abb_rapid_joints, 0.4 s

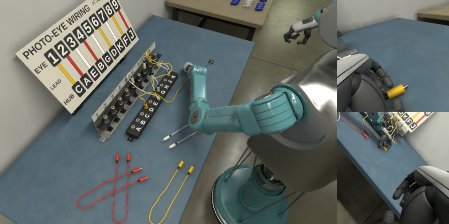R joints 51 90 -48 125 97 -51 -14, 387 -321 192, 0 0 -100, 70 72 0, 14, tips 17 26 106, 17 67 108, 6 44 74. L joints 40 15 -42 72 19 -44 67, 619 73 -3, 16 -55 -82, -96 -29 0, 13, tips 18 -27 106, 17 -67 108, 7 -43 74. Torso joints 350. Base. Camera -137 666 909, 52 -29 -80, -49 -87 0
T_ROB_R: MoveAbsJ [50.9,90.4,-48.1,125.3,97.0,-51.5,-13.6], vmax, fine, tool0;
T_ROB_R: g_MoveTo 14.1;
T_ROB_R: Set_thumb [16.9,26.4,106.5];
T_ROB_R: Set_index [17.3,67.4,107.9];
T_ROB_R: Set_middle [6.3,43.5,73.9];
T_ROB_L: MoveAbsJ [40.2,14.8,-42.4,71.8,19.3,-43.6,67.0], vmax, fine, tool0;
T_ROB_L: g_MoveTo 13.4;
T_ROB_L: Set_thumb [17.8,-26.9,106.2];
T_ROB_L: Set_index [17.5,-67.5,107.9];
T_ROB_L: Set_middle [6.6,-43.1,74.3];
Set_torso [349.8];
Set_base [0.0,0.0,0.0];

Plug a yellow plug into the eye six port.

T_ROB_R: g_MoveTo 14.0;
T_ROB_R: Set_thumb [16.7,26.2,106.4];
T_ROB_R: Set_index [16.9,66.8,107.8];
T_ROB_R: Set_middle [6.3,43.5,73.2];
T_ROB_L: MoveAbsJ [40.1,14.7,-42.4,71.9,19.1,-43.6,67.1], vmax, fine, tool0;
T_ROB_L: g_MoveTo 6.1;
T_ROB_L: Set_thumb [17.8,-31.9,106.2];
T_ROB_L: Set_index [17.5,-62.5,107.9];
T_ROB_L: Set_middle [6.6,-43.1,74.4];
Set_base [0.0,-0.3,0.0];
